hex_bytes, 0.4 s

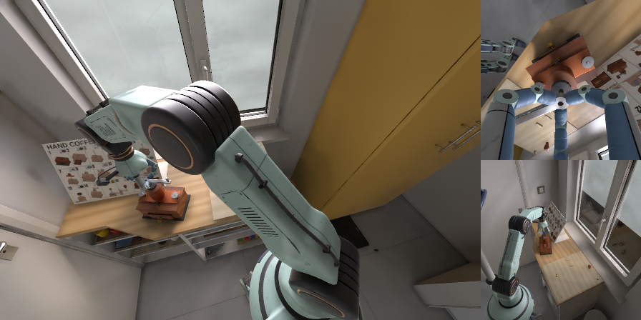R -349 509 327, 2 100 -1, -47 2 88, 14, tips 0 -16 132, 13 7 132, -13 7 132. Base. Camera 733, 0 76 65, 100 0 0

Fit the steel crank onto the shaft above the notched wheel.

7D781F845800800800FF8800800800800800800800800800800800800
